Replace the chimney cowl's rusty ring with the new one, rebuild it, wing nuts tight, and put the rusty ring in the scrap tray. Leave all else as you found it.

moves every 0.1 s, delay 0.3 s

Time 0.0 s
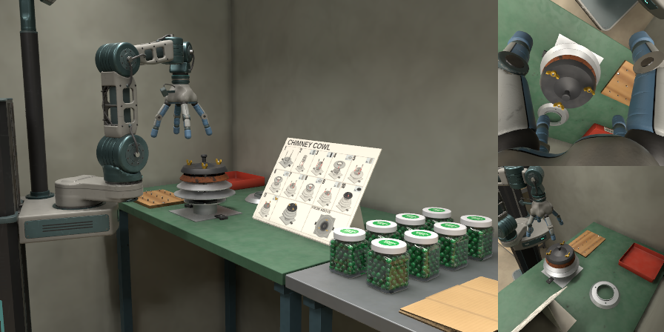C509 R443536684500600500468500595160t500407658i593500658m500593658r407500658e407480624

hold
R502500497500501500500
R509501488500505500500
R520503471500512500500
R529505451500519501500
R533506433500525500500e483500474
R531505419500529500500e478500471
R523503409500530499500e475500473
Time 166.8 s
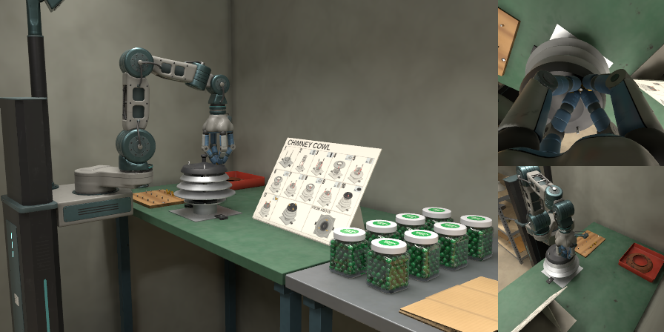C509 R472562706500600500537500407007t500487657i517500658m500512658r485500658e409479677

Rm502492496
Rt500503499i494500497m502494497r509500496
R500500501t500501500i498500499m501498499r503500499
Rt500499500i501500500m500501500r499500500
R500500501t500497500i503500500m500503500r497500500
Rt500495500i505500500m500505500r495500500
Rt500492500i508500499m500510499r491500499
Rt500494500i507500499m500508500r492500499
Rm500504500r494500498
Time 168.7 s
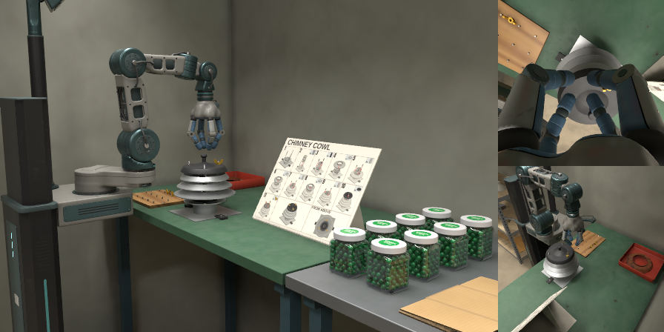C509 R459551720501600500545499411032t500475657i525500657m500525657r475500657e402479676

R466531535501473501500
R467533534501473501500
R468535533501474501500
R469537532501475500500
R473542528501477500500
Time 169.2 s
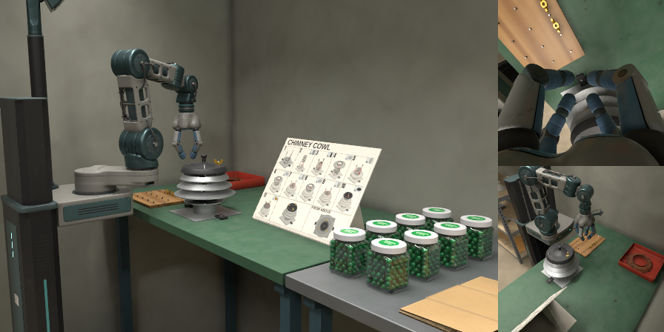C509 R440563740500600500581499442032t500475657i525500657m500525658r475500657e404480679

R479547522501480501500
R486545515501486501500
R492538508501492500500
R497526503501496500500
R500512500
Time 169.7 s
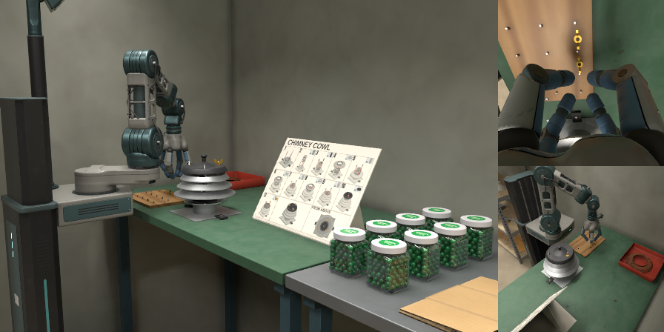C509 R426585755500600499598500480032t500475657i525500657m500525658r475500657e409479696

hold
hold
hold
R500505500500501500500t500501499i498500499m500498499r502500499
R499511499t500504498i493500497m500493497r507500497e504503506
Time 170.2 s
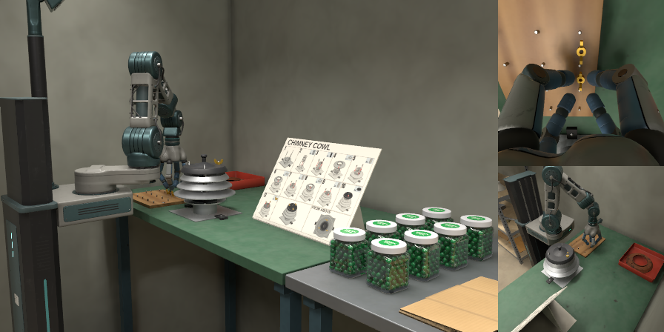C509 R424594756500600500599500485032t500475657i525500657m500525658r475500657e411480705

R499514499500501500500t500501500i499500500m500498500r501500500e505505507
R500513499t500502500i496500499m500496499r504500499e504504507
R500509500t500502499i496500498m500496498r504500498
R500506501t500502501i498500501m500498501r501500501
R500504500t500502501i499500502m500499502r500500502
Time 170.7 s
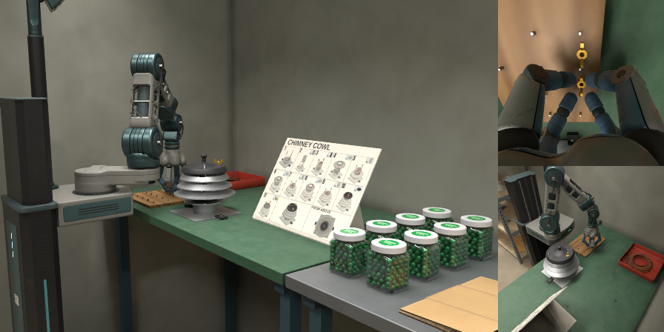C509 R424599756500600500599500484026t500477656i522500656m500522656r478500656e412481707

Rr500500502
Rt500504501i497500501m500497501r503500501
Rt500504500i495500500m500495500r504500500
Rt500505500i495500500m500495500r504500500
Rt500505500i495500500m500495500r505500500
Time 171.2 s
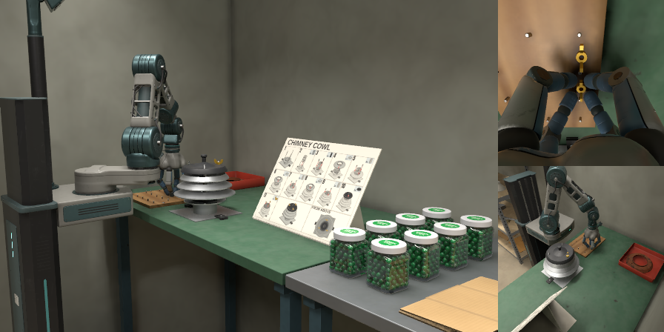C509 R424601756500600500599500484020t500480657i519500657m500519657r480500657e413482710

Rt500505500i495500500m500495500
Rt500501499i498500499m500498499r501500499
Rt500504497i494500496m500493496r506500496
R500501500t500505497i492500495m500491495r508500496
R500499500m500492496
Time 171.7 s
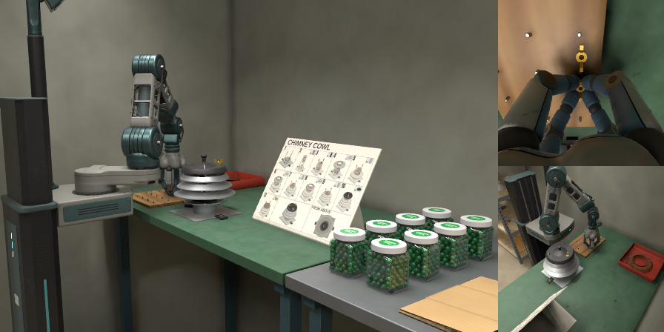C509 R424601756500600500599500484010t500485658i514500658m500515659r484500658e413482709

R500497500r506500497
R500493500
R501483499500499500500
R502472496500497500500
R504461490500485500500
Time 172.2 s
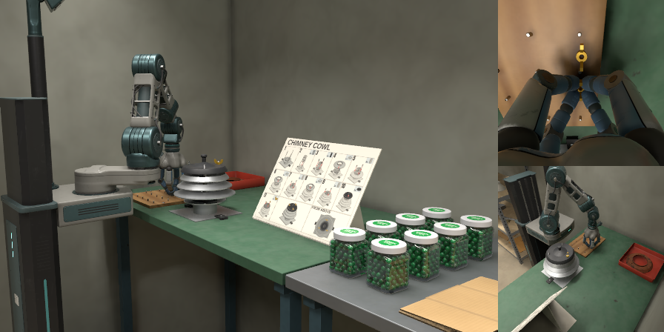C509 R424600756500600500599500484009t500485657i514500657m500514657r485500657e413482709

R507454483500471500500
R511454476499462500500
R512459472499456500500
R513465470499454500500
R513469470499453500500
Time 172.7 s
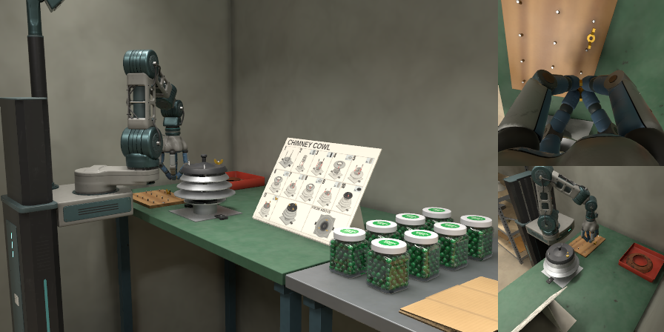C509 R426582751500600501599500513009t500485657i514500657m500514657r485500657e410479693

R513471470499453500500
R513472471499454500500
R513473470499454500500
R514474468499453500500
R515476465499453500500
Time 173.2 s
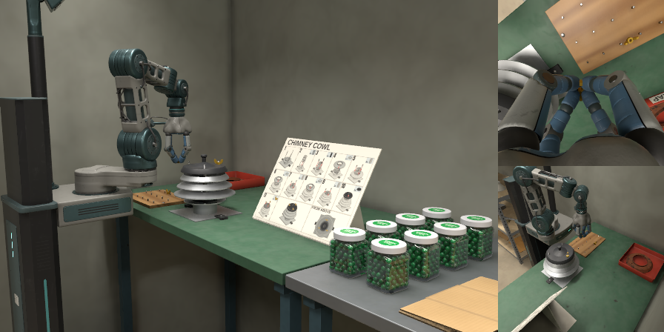C509 R433564735500600501556499583009t500485657i514500657m500514657r485500657e404480673

R517479461499454500500
R519488456499457500500
R520498454500461499500
R515511465500473499500
R508520481499486500500
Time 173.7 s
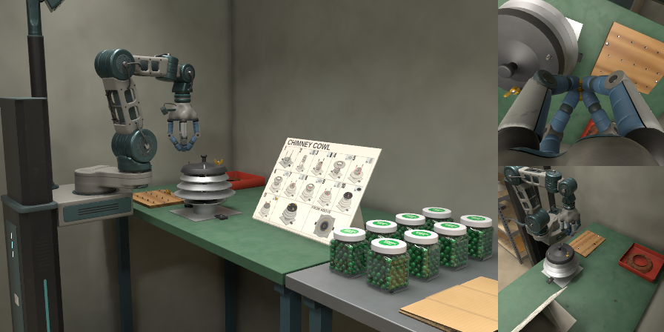C509 R441551716499600501474499597009t500485657i513500657m500514657r485500657e396481662

R504517494
hold
hold
R499499500500500499500
R500500501
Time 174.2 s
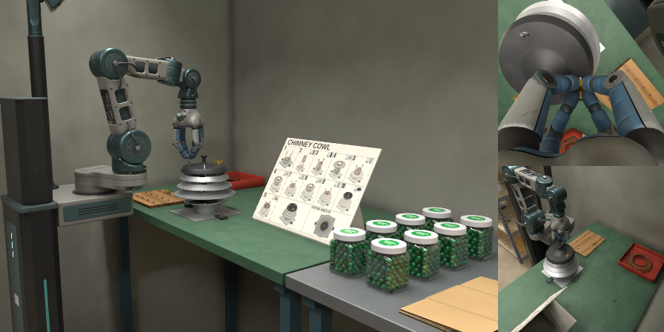C509 R447557704499600500444499583009t500485657i513500657m500514657r485500657e391481659

hold
hold
hold
R499502500
R499504500
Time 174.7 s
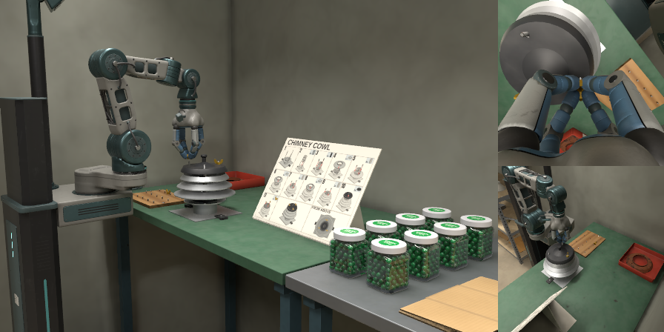C509 R447557704500600500444500583009t500485657i513500657m500514657r485500657e391481659

R499504500
R500504500
R500504500
R500504500
R500503500
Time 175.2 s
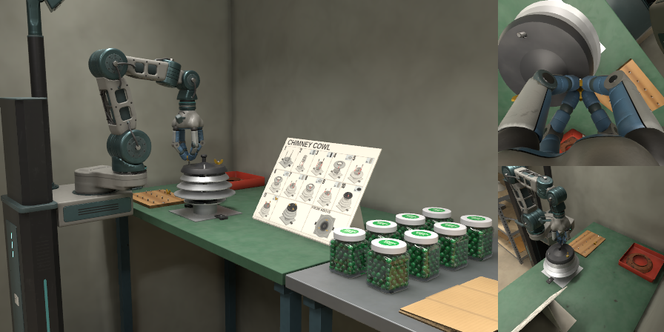C509 R446558704500600500444500583009t500485657i513500657m500514657r485500657e391481659

hold
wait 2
R500501500
R501503500
R501503500
R501503500t500503498i495500498m500494497r504500498
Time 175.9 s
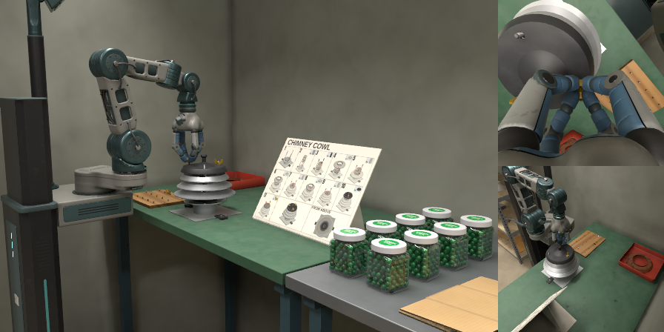C509 R446560704500600500444500583009t500485657i513500657m500514657r485500657e391481659

Rt500501499i498500499m500498499r501500499
R500500500t500499500i501500500m500501500r499500500
Rt500497500i503500500m500503500r497500500
Rt500495500i505500500m500505500r495500500
Rt500488500i513500499m500514499r487500500
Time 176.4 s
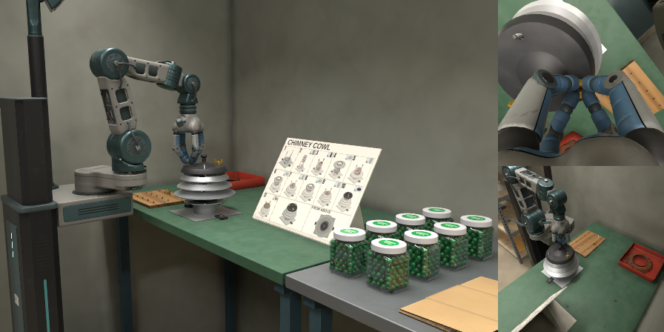C509 R446561704500600500444500583010t500485657i514500657m500514657r485500657e392481659

Ri511500500m500511500r490500501
Rt500494500
hold
hold
R500499501t500494500i506500500m500506500r493500500
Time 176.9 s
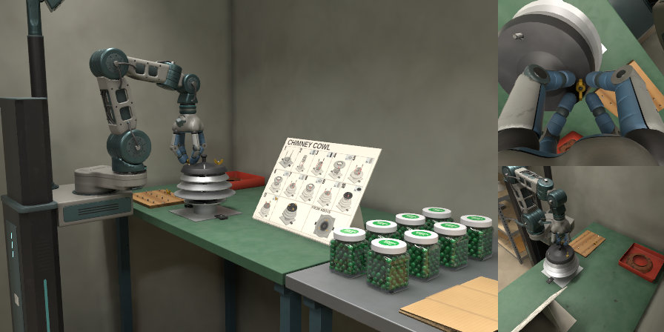C509 R446561704500600500444500583032t500474657i525500657m500525657r474500657e392481659

R499499504t500492500i508500500m500508500r492500500
R497498506
R498499505
hold
R500500500r499500500
hold
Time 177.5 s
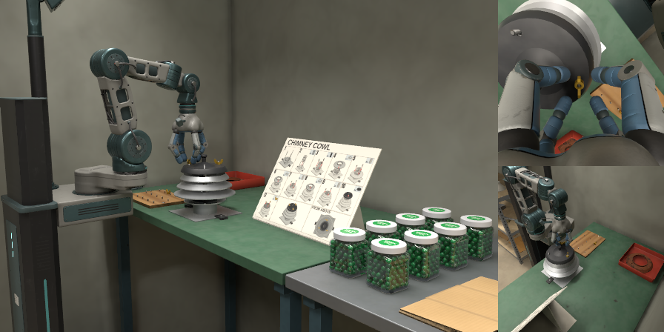C509 R446561705500600500444500583049t500465657i534500657m500534658r466500658e392481659

R499500500
R497500502
R493501504
R485501503
R479500502
R479500509
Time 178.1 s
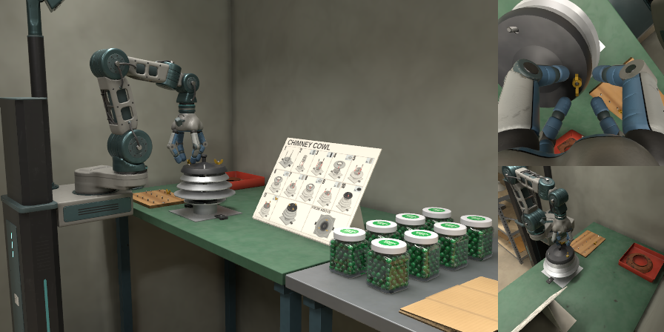C509 R445561706500600500444500583052t500465657i535500657m500535658r464500658e392481659

R485500518t500502500
R499500524
R512500522t500504500
R521501512t500504499
R525501500
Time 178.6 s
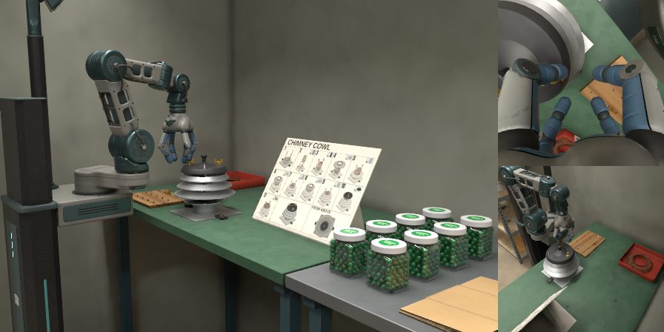C509 R437561710500600500444500583054t500462658i535500657m500535658r464500658e391482655

R520501486
R511500478t500497501
R497500476t500496501e489500484
R485501480t500495501
R477500491t500496501
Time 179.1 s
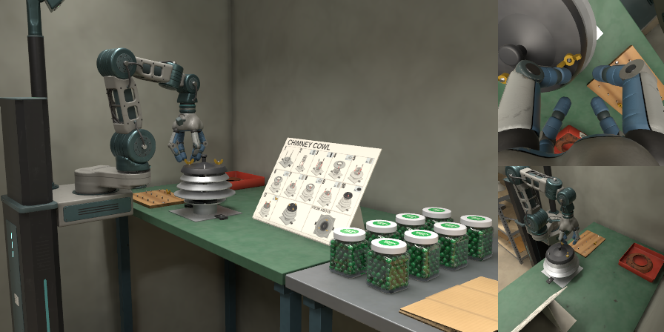C509 R446561714500600500444500583048t500469656i535500657m500535658r464500658e396480663

R475500505
R483500518
R493500524
R507501523t500503499
R518501517t500504499
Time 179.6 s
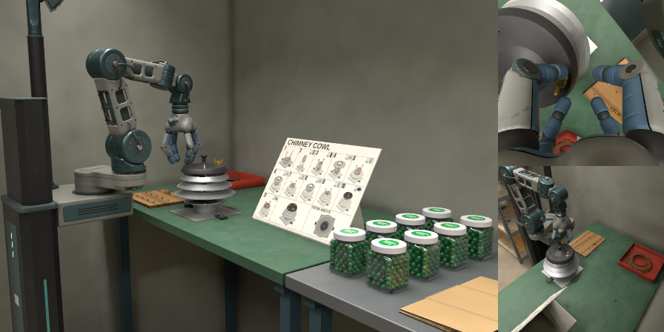C509 R439561707500600500444500583055t500461658i535500657m500535658r464500658e391482655

R525500504t500504499
R525500492t500502500
R514501480
R502501475t500497501
R488500478
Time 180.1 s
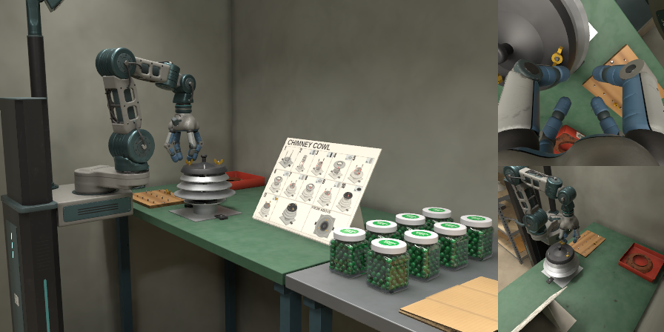C509 R443561716500600500444500583050t500467657i535500657m500535658r464500658e397480662

R479500487t500496501
R476500500t500497501
R479500513
R490501522
R502500525t500503499
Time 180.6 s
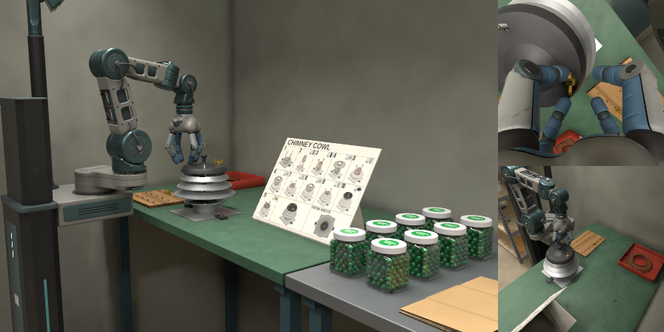C509 R442562706500600500444500583052t500464658i535500657m500535658r464500658e391481657

R515500519t500504499
R524500510
R525500497t500503499
R520501484
R506501476t500498500
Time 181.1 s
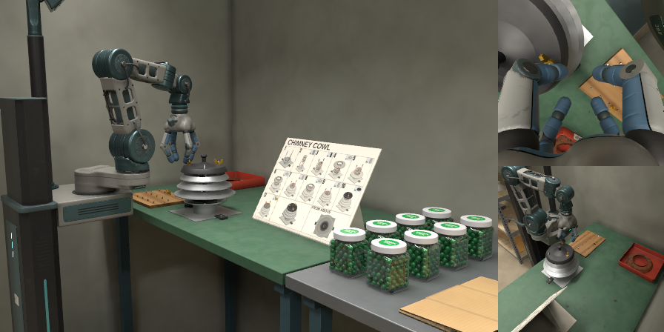C509 R439562715500600499444500583053t500463658i535500657m500535658r464500658e395481660

R493501475t500496501
R482500484
R476500495t500496501
R478500509
R485500519
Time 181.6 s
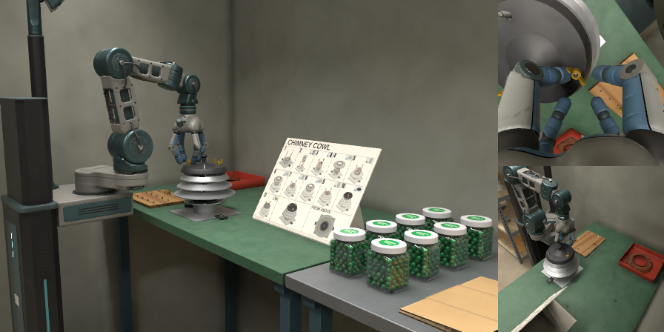C509 R445562708500600500444500583049t500467657i535500657m500535658r464500658e393480660

R498500524t500502500
R510500523t500504499
R520500514t500505499
R526501502t500504499
R522501487
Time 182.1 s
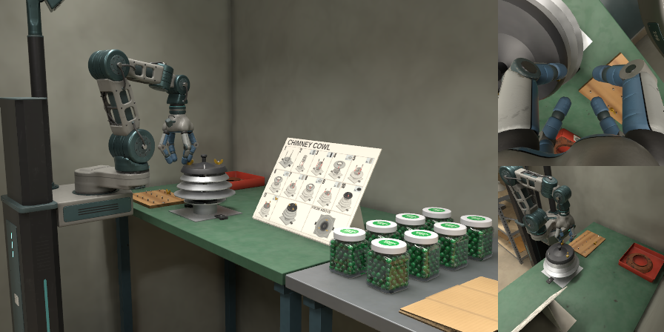C509 R437562712500600500444500583056t500460658i535500657m500535658r464500658e393482657

R512500478
R498500476t500497501
R487501480t500496501
R488501489t500496501
R494500496
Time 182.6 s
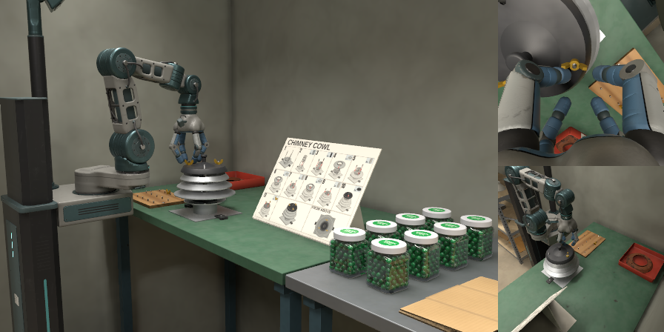C509 R446562711500600500444500583048t500468656i535500657m500535658r464500658e396480663

hold
Rt500501500
R500499500t500501500i494500500m500494500r507500500
R504498497i488500500m500488500r513500500
R509497495500499500500i488500500m500488500r513500500
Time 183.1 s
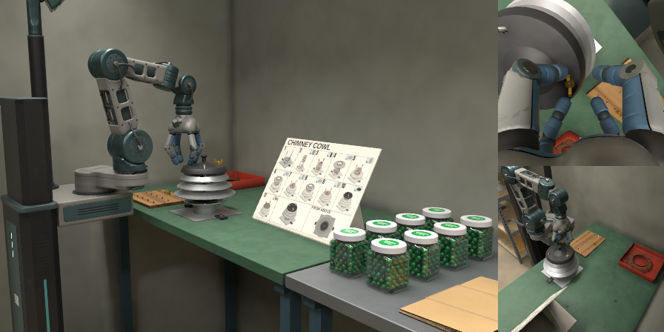C509 R443562706500600500444500583054t500462658i535500657m500535658r464500658e391481658

R510497494t500504499i498500499m500498499r502500499
R508498495500499500500t500509498i496500497m500495497r505500497
Rt500509498i495500497m500495497r505500497
R501500500t500503501i497500501m500497501r503500501
R500501501t500508501i500500502r501500502
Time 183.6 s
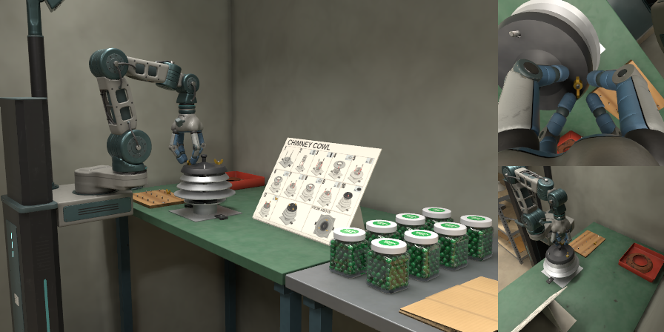C509 R446561704500600500443500582041t500465657i525500657m500525657r475500657e392481659

R500502501t500505501i500500502m500500502
R500503500t500505500i499500501
R500503500t500501499i497500499m500497499r504500499
R500502500t500504498i492500497m500492497r509500497
R500501500t500504500i495500500m500495500r505500500
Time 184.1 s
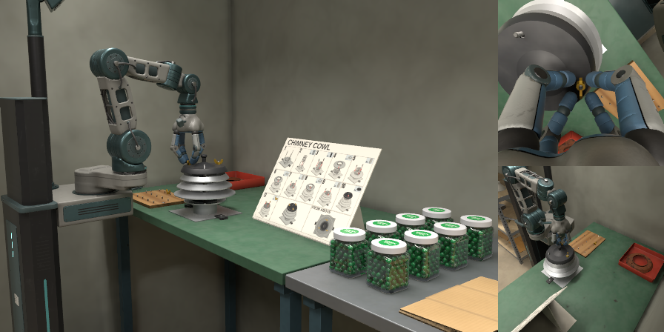C509 R447562704500600500442500582026t500477657i522500657m500522657r478500658e392481659

Rr503500501
Rt500502501i498500501m500498501r502500501
Rt500504501i497500501m500496501r504500501
Rt500504500i496500500m500496500r501500500
Rt500505500i501500500m500501500
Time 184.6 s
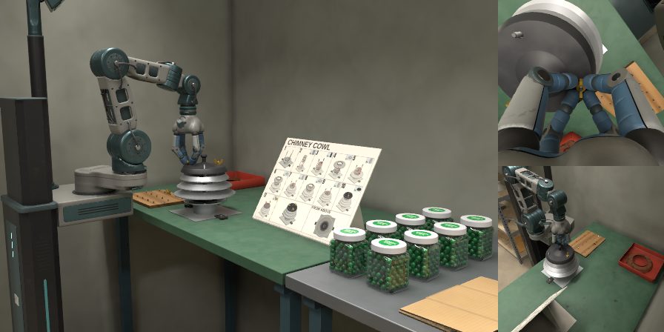C509 R447562704500600500442500582016t500481657i517500657m500516657r484500657e392481659

Rm500501500r500500499
Rt500503498i494500497m500493497r507500497
R500501500500502500500t500504497i490500496m500489495r511500495
R500500500500513500500t500502498i493500498m500492497r508500497
R500500500500527500500i495500498
R500500500500540500500t500503499i495500498m500493497e501499499
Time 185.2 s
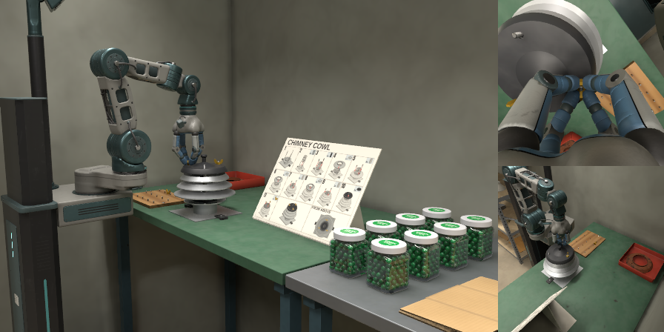C509 R447562704500600500443500582010t500485657i515500657m500515658r486500658e392481659

R500500500500548500500i494500497
R500500500500551500500t500504498i493500497m500492496r508500496
R500501500500552500500t500504498m500491496r509500496
R500500500500552500500
R500500500500552501500
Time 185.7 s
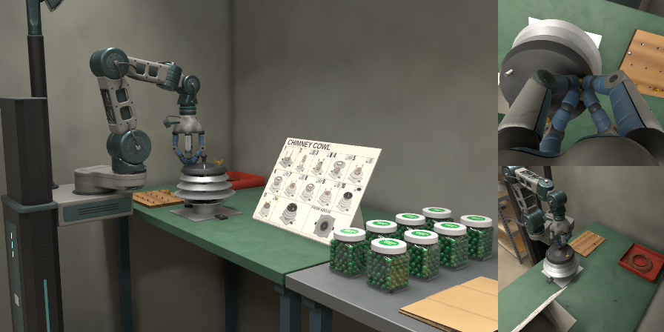C509 R447562704500600500503500600010t500485657i514500657m500514658r486500658e392480659

R500501500500553501500
R499500500500553500500i494500497m499493496r507501496
R499500500500553500500t500503499i495500498m499493497r506501497
R500501500500552500500t500504498i494500497m499492496r507501496e498501501
R500500500500551500500m499491495r508501496
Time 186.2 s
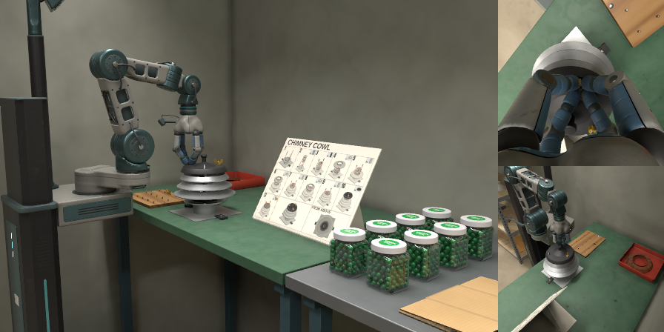C509 R447562704500600500584500554010t500485657i514500657m500514658r487500658e391481661

R500500500500549500500i493500497m499490495r508501496
R499501501500544500500m499490495r508501497
R499500501500539500500m499490495r508501497
R500500500500532500500i494501497m499490495r508501497
R500501501500526500500m499490495r508501496
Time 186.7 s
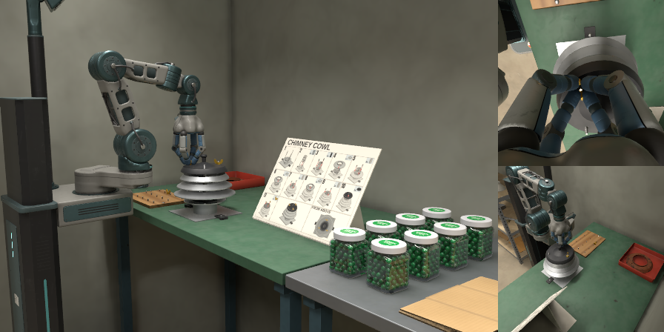C509 R447562703500600500594500466011t500484657i513500657m500515658r487500657e389482663

R500501501500516500500m499490495r508501496
Rm498490495r508501496
Ri495501497m498489495r508501496
Ri495501497m498489495r508501496
R500500500t500504498i496501498m499492496r506501497
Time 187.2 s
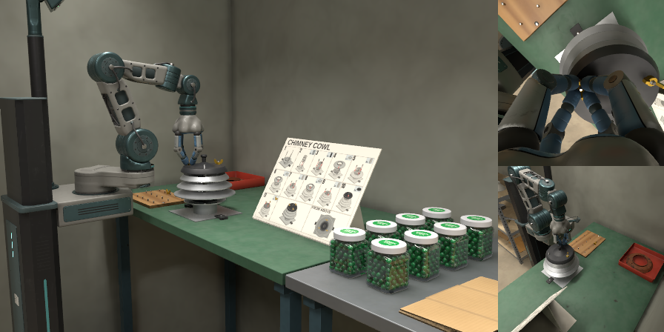C509 R447562703500600500571500429012t500484657i513500657m500515658r487500658e388483665

Rt500501500i499500500m500497499r502500499
Rt500499500i501500500m500501500r499500500
R500499501t500497500i503500500m500503500r497500500
Rt500495500i505500500m500505500r495500500
R500500500t500493499i508500500m500508499r491500499
Rt500493499r493500499
Rm500505499r496500500
R500491500t500501500m500502499r499500500
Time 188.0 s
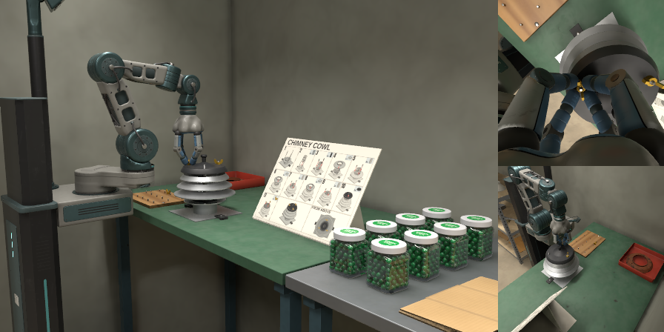C509 R447562704500600500571500429017t500482658i515500657m500518659r484500658e388483665

R500479501t500500501i503500500m500504499r497500500
R494473511500498500500m500501500
R487475526500496500500
R482487540500492500500e513501501
R479501547500489500500e520499505
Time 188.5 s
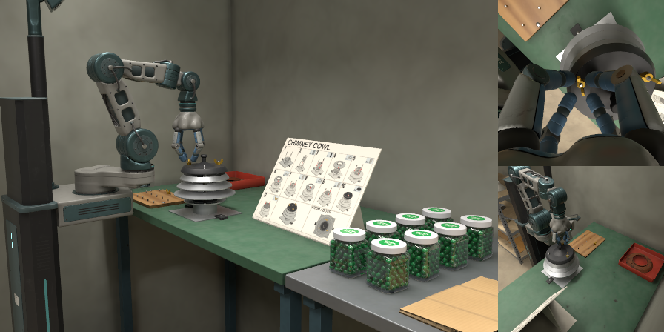C509 R447558704500600500570500428031t500476657i523500657m500525657r477500657e387484664

R478513548500488500500
R477521547500487501500
R477526546500485501500
R478528545501484501500
R479529545501485500500
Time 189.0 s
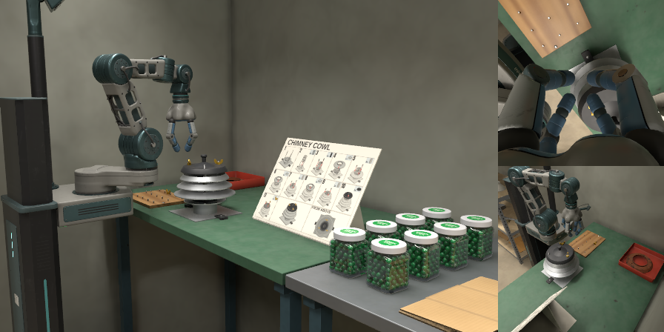C509 R437554724501600500580499440032t500475658i525500657m500526657r475500657e394484666

R479529545501485500500
R479531544501485500500
R480533541501486501500
R483539535501488501500
R487545528501489500500
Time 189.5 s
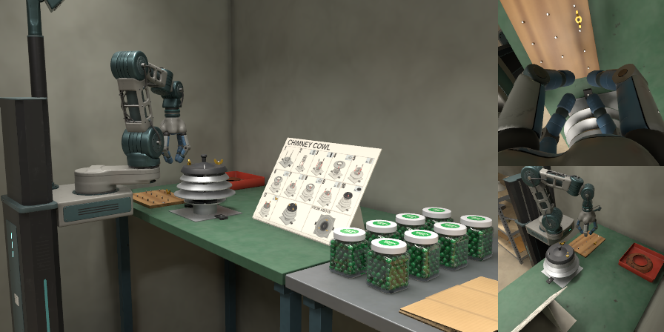C509 R426568748500600499593499463032t500475658i525500657m500526657r474500657e403481683

R491543518502492500500
R496535509502496500500
R499522502e506503515
R500509500
hold
